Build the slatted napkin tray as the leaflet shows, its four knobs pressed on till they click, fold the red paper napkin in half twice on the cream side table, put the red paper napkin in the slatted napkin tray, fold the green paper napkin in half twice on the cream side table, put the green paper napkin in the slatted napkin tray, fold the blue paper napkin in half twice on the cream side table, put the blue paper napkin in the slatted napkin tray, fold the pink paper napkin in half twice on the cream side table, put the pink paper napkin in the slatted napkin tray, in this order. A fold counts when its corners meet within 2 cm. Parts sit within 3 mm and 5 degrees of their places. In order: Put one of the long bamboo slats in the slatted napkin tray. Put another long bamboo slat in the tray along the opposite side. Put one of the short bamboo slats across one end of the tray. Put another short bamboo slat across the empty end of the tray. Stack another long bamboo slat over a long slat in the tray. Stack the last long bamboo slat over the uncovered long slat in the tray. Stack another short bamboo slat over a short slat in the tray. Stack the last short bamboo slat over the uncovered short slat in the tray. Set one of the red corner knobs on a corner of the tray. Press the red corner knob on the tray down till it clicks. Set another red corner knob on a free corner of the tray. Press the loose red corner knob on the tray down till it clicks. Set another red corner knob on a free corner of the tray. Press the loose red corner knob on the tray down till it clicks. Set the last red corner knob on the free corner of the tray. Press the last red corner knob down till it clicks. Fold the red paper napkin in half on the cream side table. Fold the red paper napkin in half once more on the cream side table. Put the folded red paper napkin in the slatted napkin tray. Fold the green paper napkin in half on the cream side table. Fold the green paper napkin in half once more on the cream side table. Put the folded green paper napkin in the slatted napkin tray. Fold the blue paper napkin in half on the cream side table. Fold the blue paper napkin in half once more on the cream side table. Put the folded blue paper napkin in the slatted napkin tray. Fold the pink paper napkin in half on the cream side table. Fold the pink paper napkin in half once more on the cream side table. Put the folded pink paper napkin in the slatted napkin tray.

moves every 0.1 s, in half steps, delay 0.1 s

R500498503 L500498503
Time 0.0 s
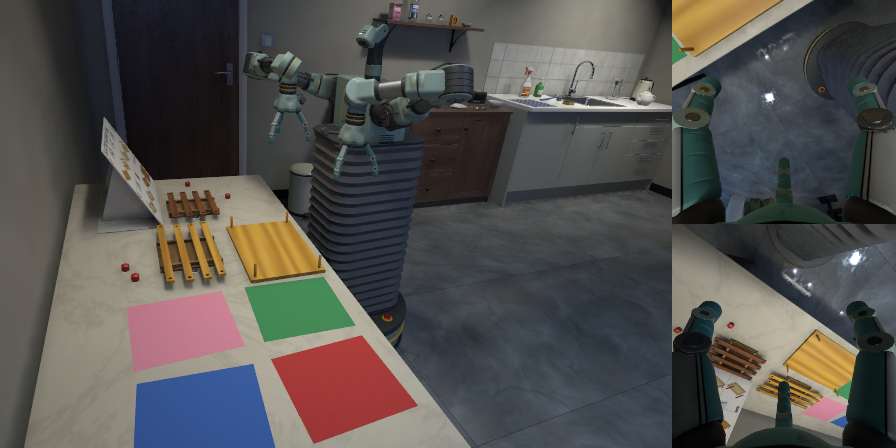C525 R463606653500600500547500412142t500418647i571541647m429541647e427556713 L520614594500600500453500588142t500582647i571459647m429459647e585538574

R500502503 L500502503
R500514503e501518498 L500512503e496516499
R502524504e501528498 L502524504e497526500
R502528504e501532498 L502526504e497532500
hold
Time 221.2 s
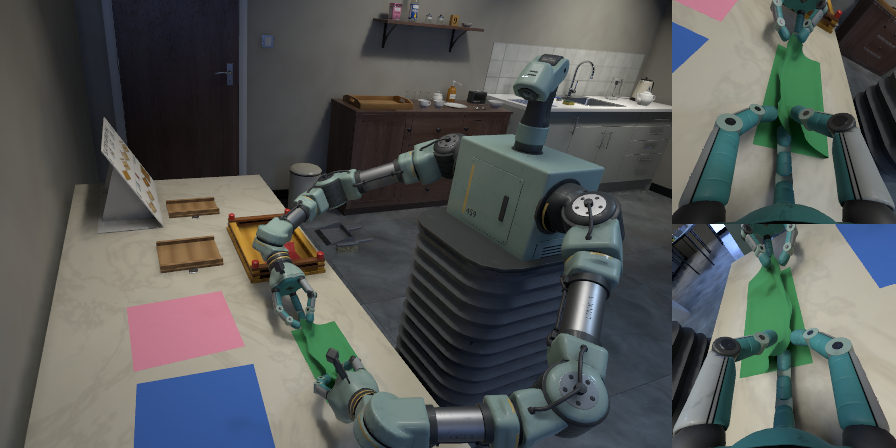C525 R494665468544546423433574505019t500483646i515509646m485509646e508622570 L515665418473546584541427554019t500517647i515491646m485491646e601625378

R469478576t500495500i504502500m496502500 L535482429t500504500i504498500m496498500
R477444568501498506500t500487500i511507500m489506500 L531448441497500500500t500513500i511494500m489494500
R491414556499496514500t500485500i513508500m487507500 L523416462487502500500t500520500i517490500m483490500
R522418541497490538500 L512418507466506499500
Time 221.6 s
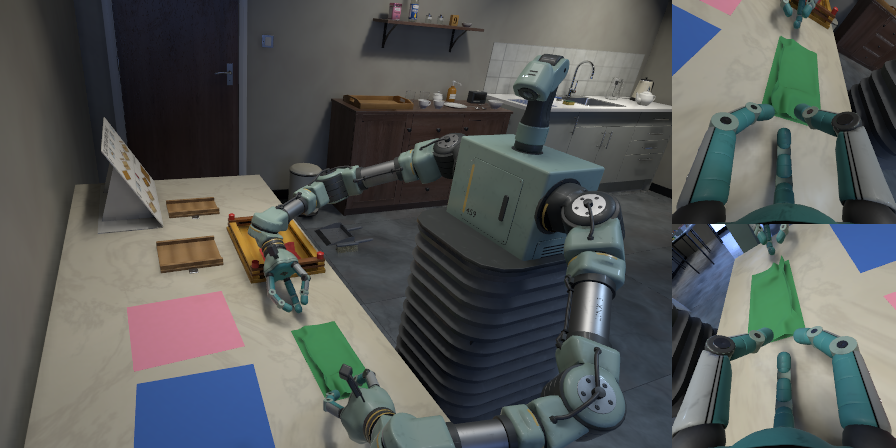C525 R489658479543547423431572505039t500472647i523514646m477513646e508619578 L520659408473547584542427555040t500529647i524486646m476486646e605622375

R551446532496482559500 L505450551441512496500i509495500
R574478525496474576500i502501500 L496486586423518493500
R581494522497470585500 L490506604414520491500
R583500519499466586500 L486514609413522490500
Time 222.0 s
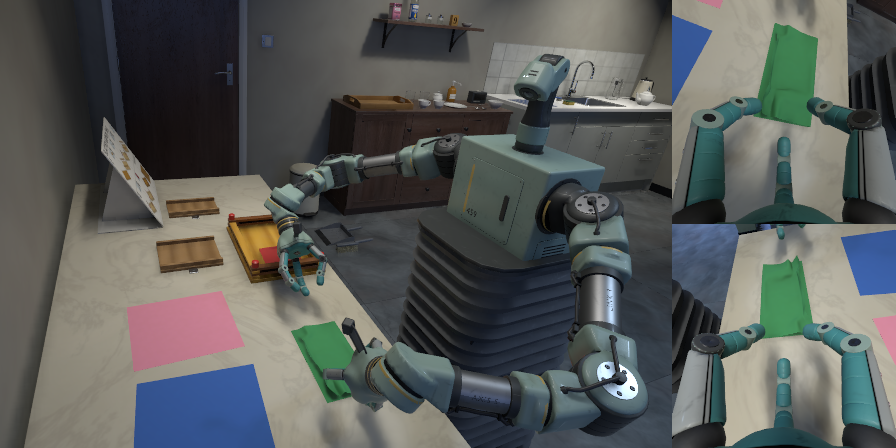C525 R498652484532560427409541494050t500467646i528517646m472516646e511613590 L520654418481576562545450574059t500538647i532481646m467481646e601612372

R583502519500462584500 L488516610412524487500
R581502518498456580500 L489516606416524485500
R579504518495450578500 L490514597420524483500e350442588
R573504516491444573500 L492512578436520485500
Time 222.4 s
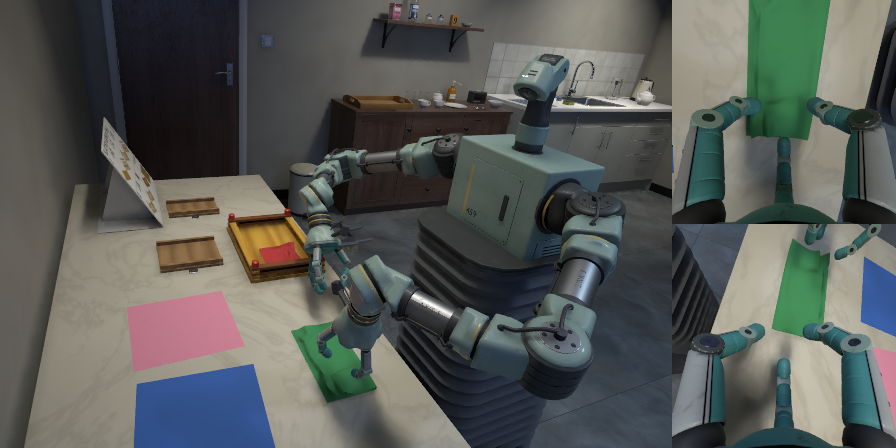C525 R511654487517571432404496471050t500467646i528517646m472516646e514611596 L519658434494598521554485583060t500538647i533481646m467481646e580602381

R568504516486438569500 L494508558451514489500
R564502515481434563500 L497504530472508494500
R562504514478432561500
R559504511474432558500 L503498502
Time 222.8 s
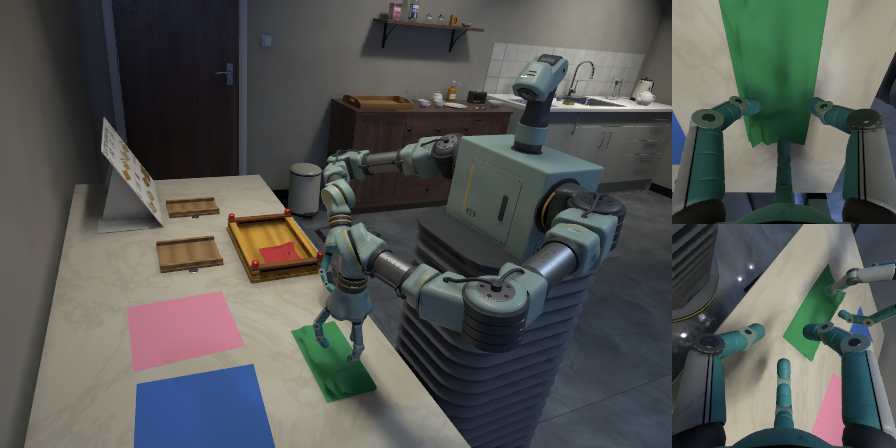C525 R521655490515570430429459443050t500467646i528517646m472516646e517613600 L518660441500600499559501581060t500538647i533481646m467481646e567597391

R559504511474432558500
R556504512473434560500
R556504514472436561500
R555504513470438560500
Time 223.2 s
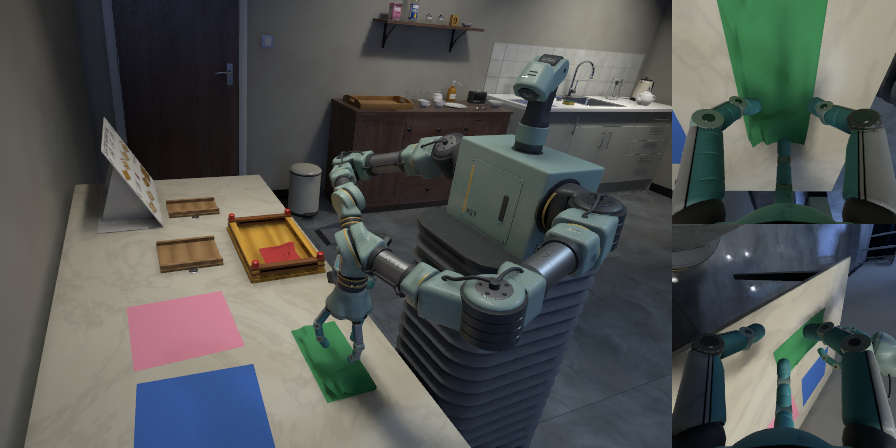C525 R531656492519565427472432432050t500467646i528517646m472516646e522615605 L518660441500600499559501581060t500538647i533481646m467481646e567597391

R553502512473442557500
R543502509478454546500
R532500507482466534500
R519500504490480520500
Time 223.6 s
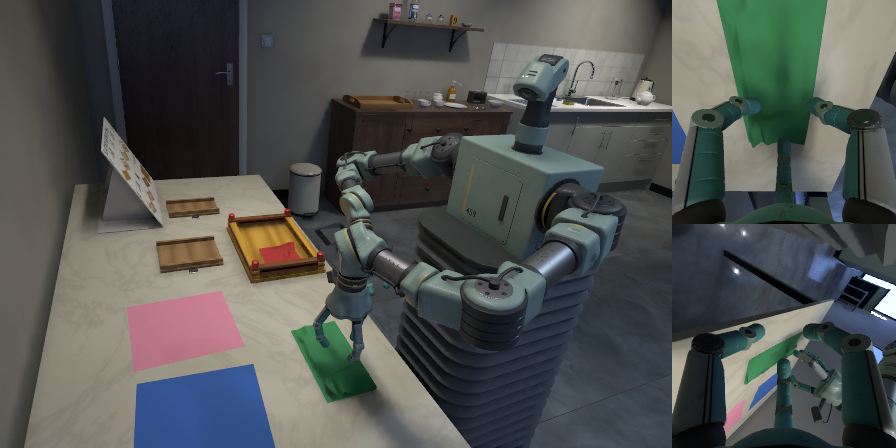C525 R538656493523561424512421440050t500467646i528517646m472516646e525616608 L518660441500600500559501581060t500538647i533481646m467481646e567597391

hold
hold
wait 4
R504498495 L504498498
hold
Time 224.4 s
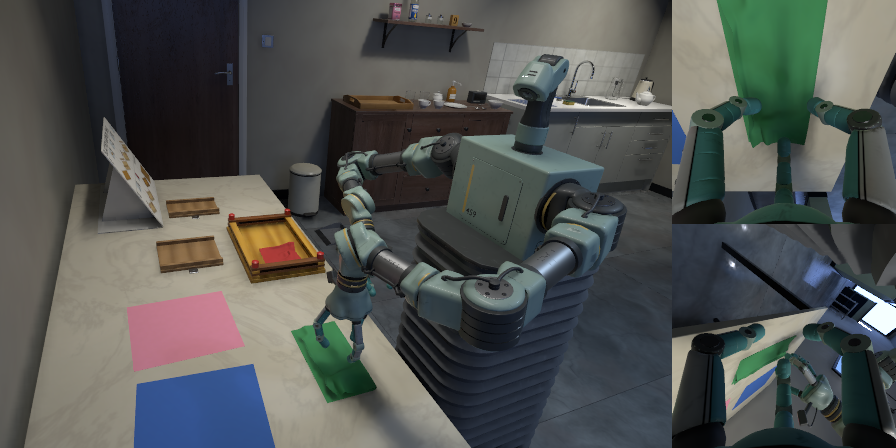C525 R539656494523560424518420442050t500467646i528517646m472516646e525616609 L518660441500600500559501581060t500538647i533481646m467481646e567597391

hold
hold
hold
L501512498501500498500
L499528494
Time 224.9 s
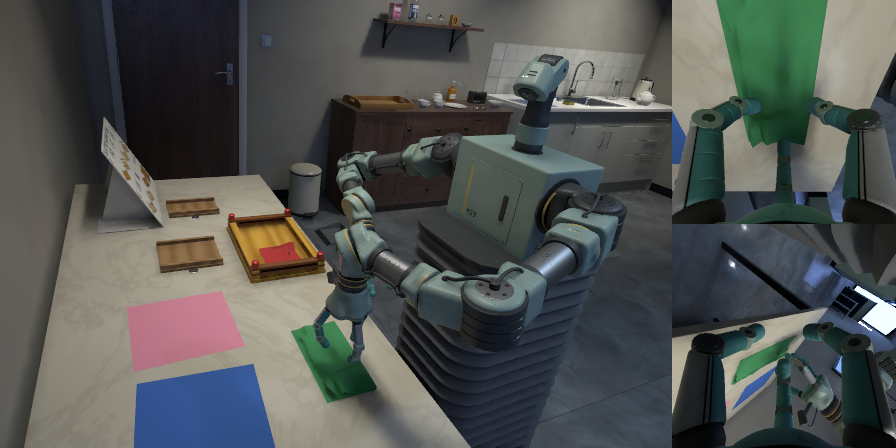C525 R539656493523560424518420442050t500467646i528517646m472516646e525617608 L518660441500600500559501581060t500538647i533481646m467481646e567597391

L498542493
L498544493
L501540496
L501532498
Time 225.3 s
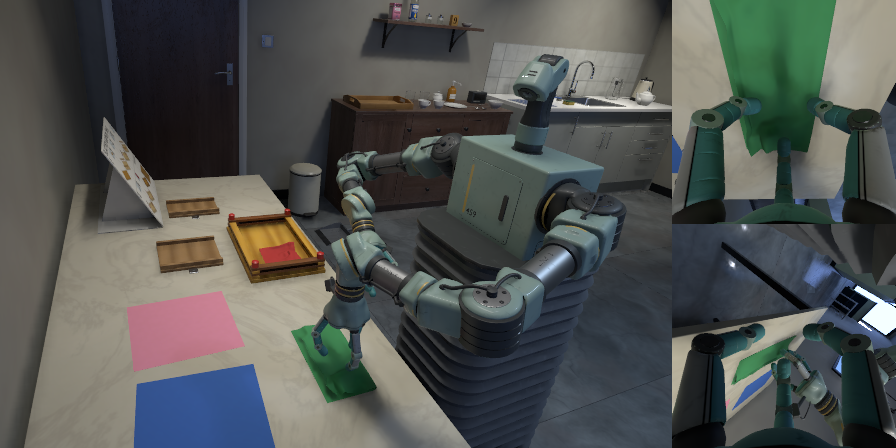C525 R539656493523560424517420442050t500467646i528517646m472516646e525617608 L517667440501600500559500581060t500538647i533481646m467481646e568602392

L503520500
L503508500500502500500
L503500500500510500500
L506500499500522500500
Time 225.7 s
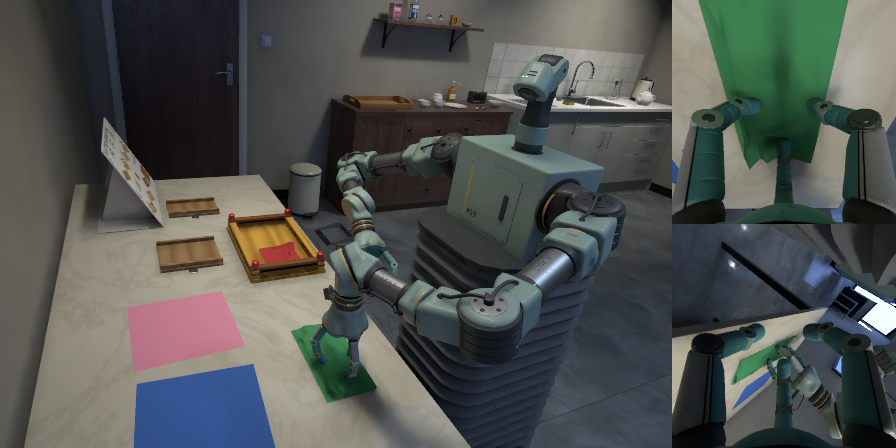C525 R539656493523560424518420442050t500467646i528517646m472516646e525617608 L517670440500600500560500580060t500538647i532481646m467481646e568604392

L507500500500538500500
L507500500500552500500i501500501
L509500502500562500500e506522502
L509500502500570500500
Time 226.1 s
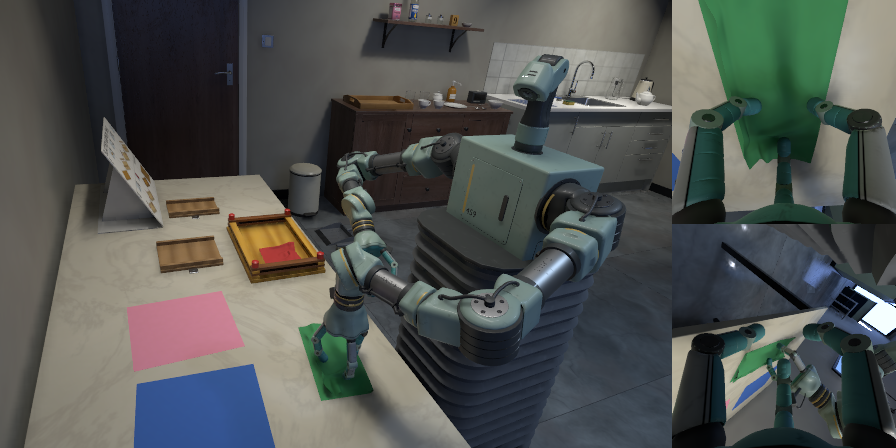C525 R539656493523560424517420442050t500467646i528517646m472516646e525617608 L518670440500600500575500566059t500538647i532481646m467481646e569605392

L509500504500572500500
L511500506500574500500i502500500
L510500510500574500500
L510500510500576500500
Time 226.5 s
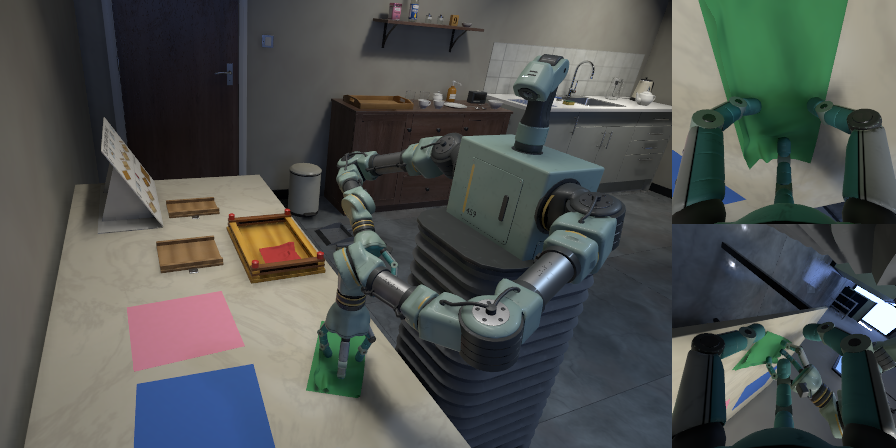C525 R539656493523560424517420442050t500467646i528517646m472516646e525617608 L519670441500600500595500531060t500538647i532481646m467481646e570608392

L509500512500576500500
L508500513500576500500e499522512
L510500517500574500500e498522513
R504498495 L511500518500574500500e498522513
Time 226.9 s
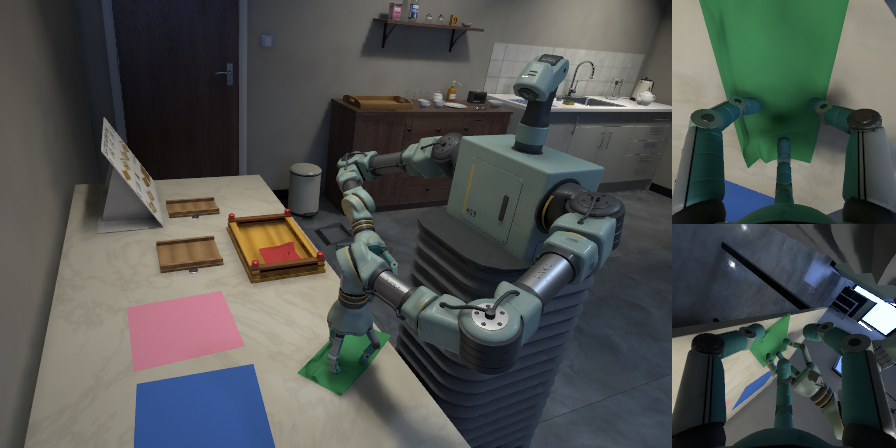C525 R539656493523560424518420442050t500467646i528517646m472516646e525616608 L520670443500600500599500489060t500538647i533481646m467481646e570610393

R510502480 L511500518500570500500i501500501e498520513
R520508460 L510500517500566500500
R533518432500504500500 L509500514500552500500
R540532413500510500500 L507500510500540500500m499500501
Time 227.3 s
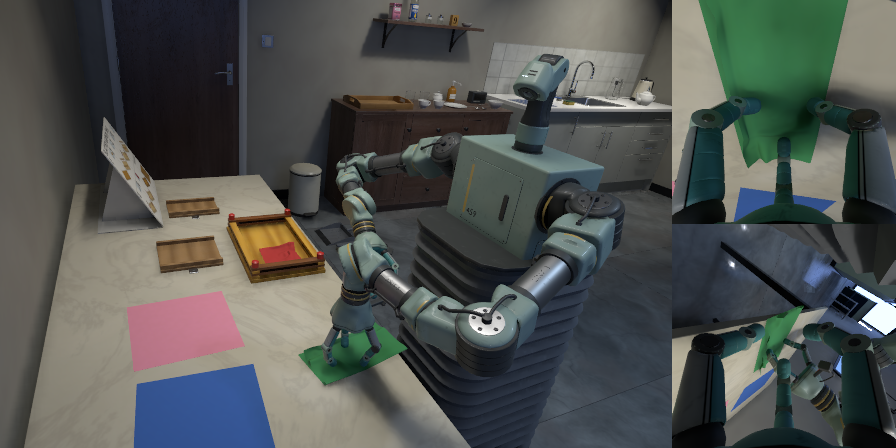C525 R540657490523560424517420442050t500467646i528517646m472516646e524621603 L521670446500600500588500452060t500538647i533481647m467481646e569613395

R535548416500522500500
R523560435500532500500 L506500502500512500500
R511558461500536500500 Lm500499500
R504546481499530502500
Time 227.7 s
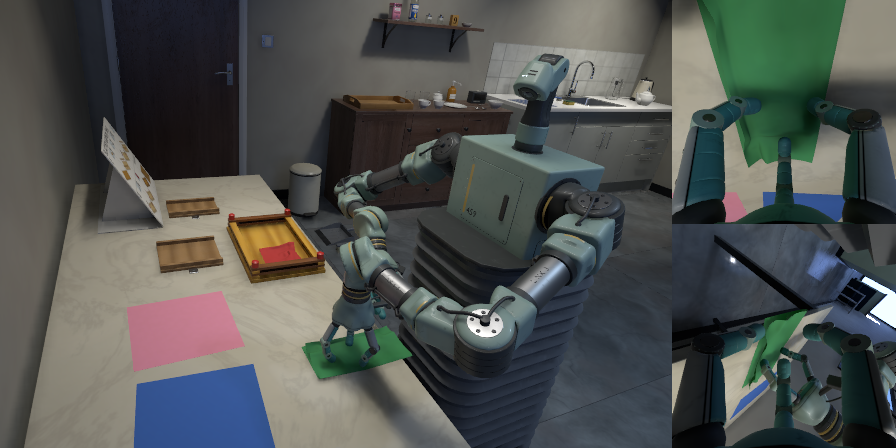C525 R545665477514560422510420441050t500467646i528517646m472516646e528638592 L521670447500600500581500441060t500538647i533481647m466482647e569613395

R502528491499520502500 Lm501499500
hold
hold
Li502500500
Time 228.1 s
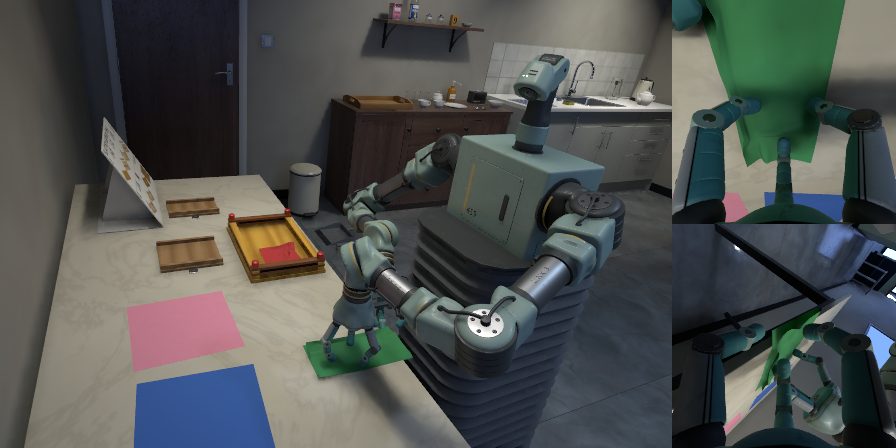C525 R545670475505560420504420440050t500467646i528517646m472516646e533644591 L522670447500600500581500441060t500538647i533481647m467481647e569613395

hold
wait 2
R505498486
R507498473
R513498460
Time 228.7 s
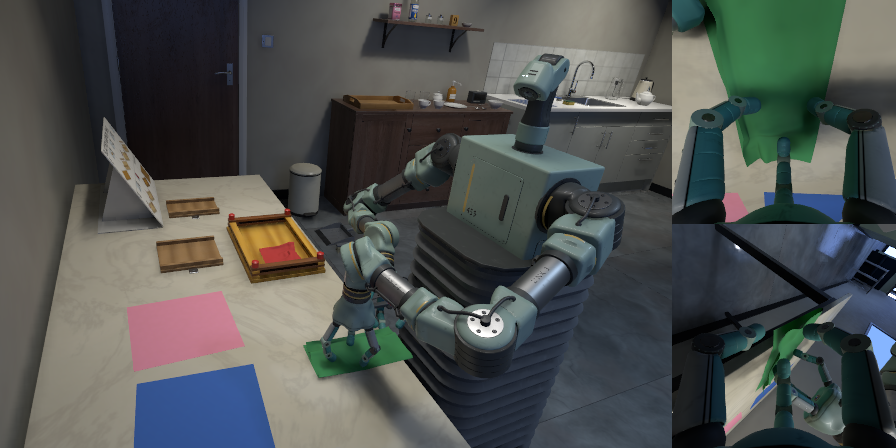C525 R545670474505560420504420440050t500467646i528517646m472516646e533645589 L522670447500600500581500441060t500538647i533481647m468481647e569613395

R517498457t500504500i497498500m503499500 Li501500500m499500500
R516496465i496498500m504498500
R512496477t500505500i496498500
R508496489t500505500i496498500m504498500
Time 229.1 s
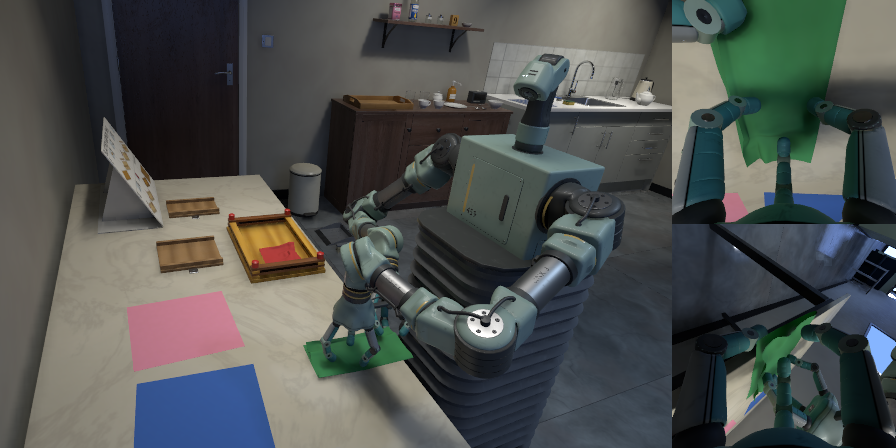C525 R547670467505560420504420440041t500472646i525515646m475514646e533649582 L522670447500600500581500441060t500538647i533481647m467481646e569613395

R506498492t500504500i496498500m504498500
R508496493t500504500i496497500
R509496492t500504500i496497500m504498500
R508496493t500504500i496497500m504498500
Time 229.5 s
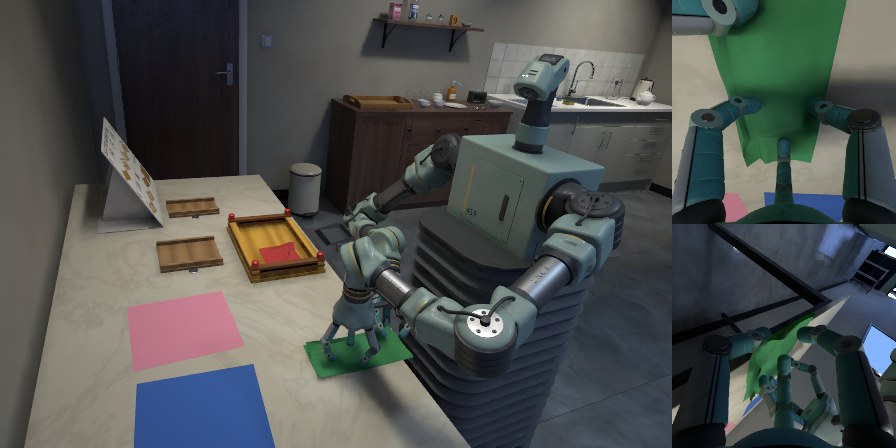C525 R548670466505560420504420440033t500476646i521512646m479513646e533650581 L522670447500600500580500441060t500538647i533481646m467481646e569613395

Rt500504500i496498500m504498500
Rt500504500i496498500m504498500 Li500500501
R502498501t500504500i496498500m504498500
R500496503t500504500i496498500m504498500
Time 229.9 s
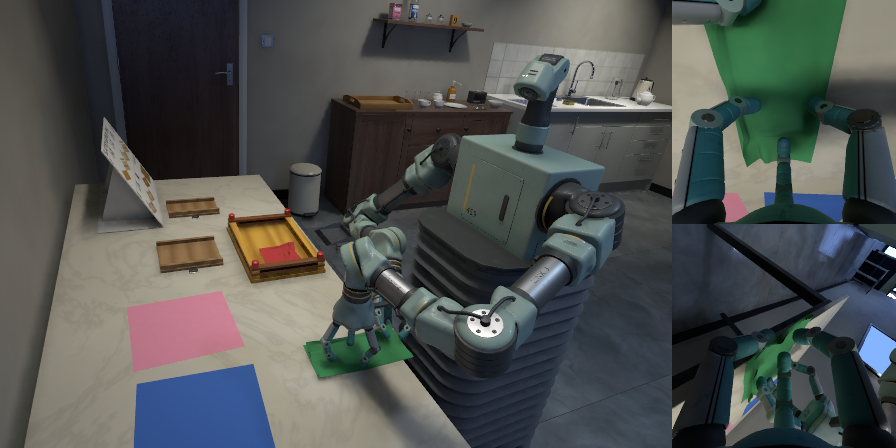C525 R548670466505560420504420440022t500481646i516510646m483510646e533650580 L522670447500600500580500441060t500538647i533481647m467481646e569613395

R499496504t500504500i496498500m504497500
R499496504t500504500i496498500m504497500 Li501500500
R499496504t500504500i496497500m504497500
R499496504t500504500i496497500m504498500
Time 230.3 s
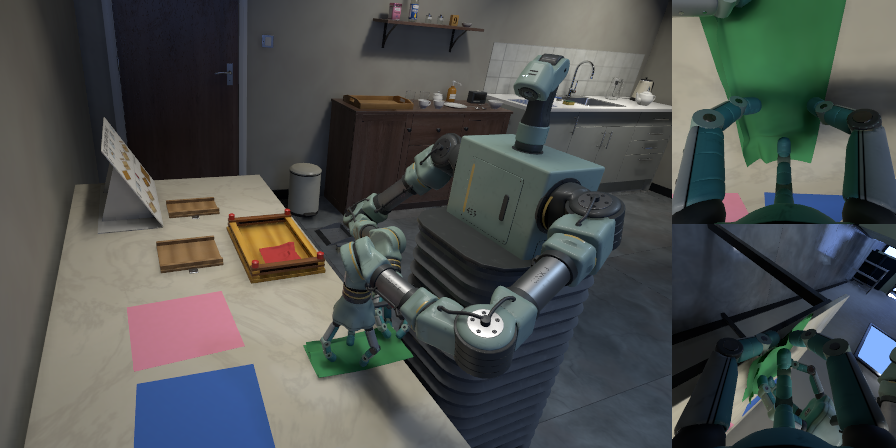C525 R548670466505560420504420440012t500486646i512507647m488507646e533649581 L522670447500600500580500441060t500538647i533481647m467481646e569613395

Rt500504500i496497500m504498500
Rt500504500i495498500m504498500
R502498501t500505500i495498500m504497500
Rt500505500i495497500m504497500 Li500499500
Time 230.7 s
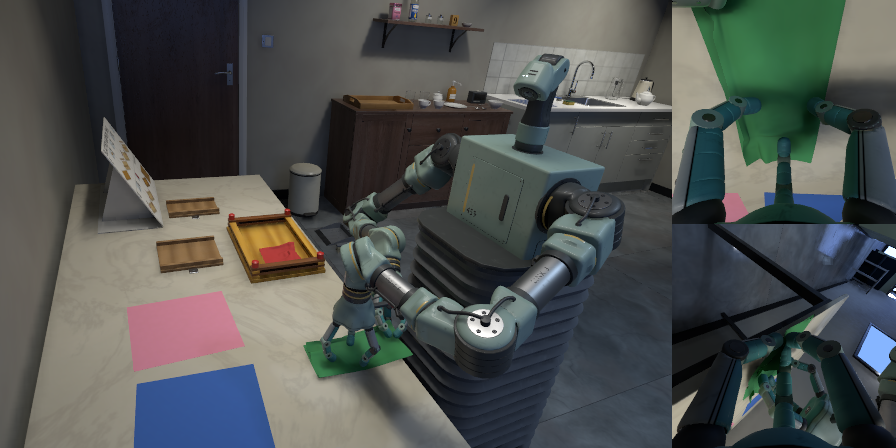C525 R548670467505560420504420440003t500491647i507505648m492505647e533649581 L522670447500600500580500441060t500538647i533481647m467481646e569613395

Rt500505500i495496499m505497500
Rt500502499i494495498m506496499
Ri493495498m507496499
Rt500506497i495496497m505496497
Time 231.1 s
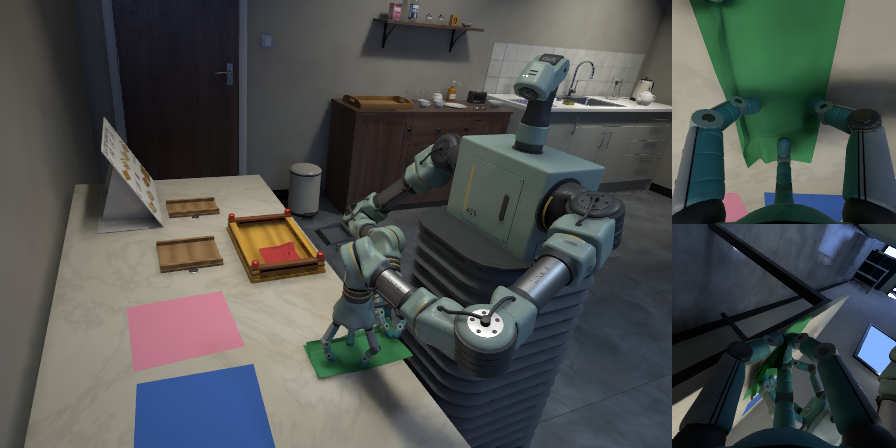C525 R548670467505560420504420440000t500489648i506504649m494504649e533649581 L522670447500600500580500441060t500538647i533481647m467481646e569613395

Rt500510496i491494494m508495494
Rt500512495i490493493m509494493
Li501500500
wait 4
R498486499506500489500
R492474497509500477500
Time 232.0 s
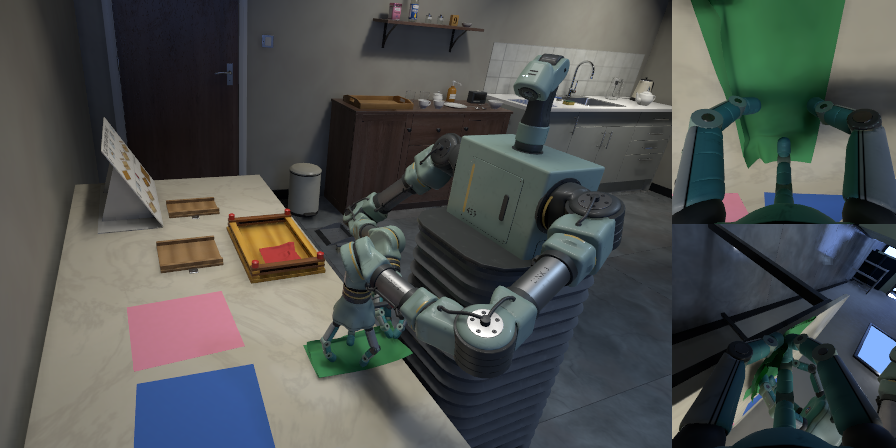C525 R548669467507561421502420439000t500491648i505505649m494505648e533649581 L522670447500600500580500441060t500538647i533481646m467481646e569613395

R483460493515500463500 Lt500501499
R478452489516500452500 Lm500501501
R471446486517500443500
R466444485516502437500 Lt500500501i500499500
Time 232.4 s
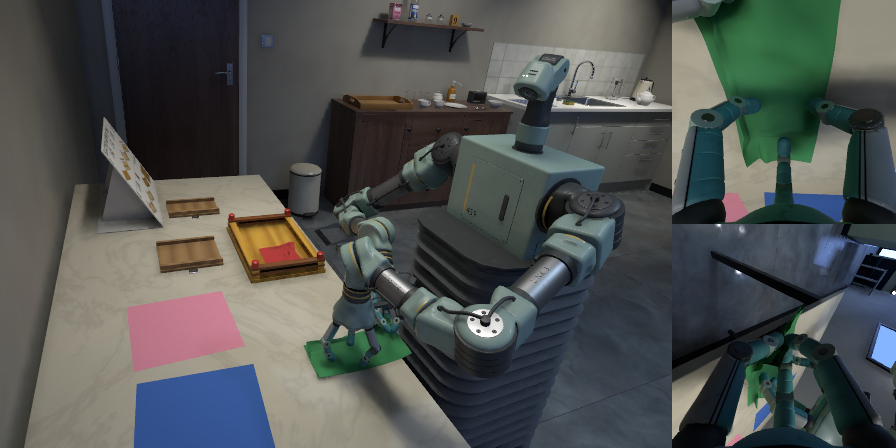C525 R545663466521563426484427433000t500491648i505505649m494505648e522640577 L522670447500600500580500441060t500539646i533481646m467481647e569613395

R462446484515504436500 Lt500498500i496502499m503502499
R463452483512506440500 Lt500495499i492504498m508504498
R465460484510506446500 Lt500495499m507504498
R467468483510506453500 L501496498t500497500i496502500m504502500
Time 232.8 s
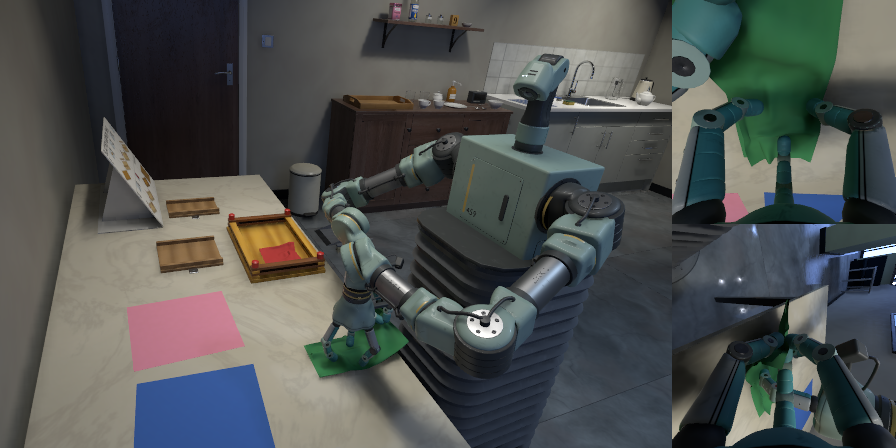C525 R539655463540559429459442429000t500491648i505505648m494505648e514630574 L522670447500600500580500441049t500535645i527484645m473484645e569614395

R471474486508506459500 L495480494i499501501
R472478487507506463500 L490464480t500498500i498501500m502501500
R471480486507508463500 L493454445t500496499i496503499m504503499
R465482484511510458500 L503456408t500500501i503499501m497499501
